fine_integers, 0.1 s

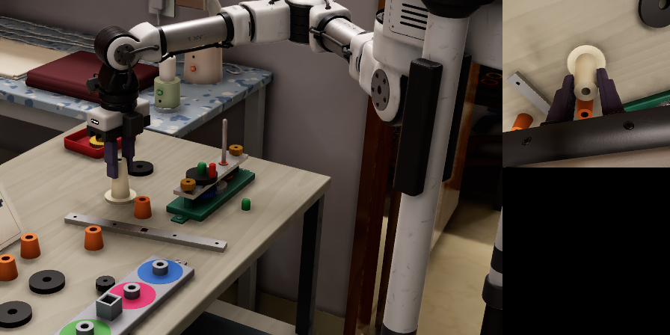R 711 188 61, 1 1 -100, 12 -99 0, 27. Base. Camera -397 1015 716, 62 -66 -43, -71 -70 4
71084,18777,6126,-31311,-1900,-126,2677,0,0,0

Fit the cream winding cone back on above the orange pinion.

71045,18678,7593,-31307,-1900,-114,105,2,2,0
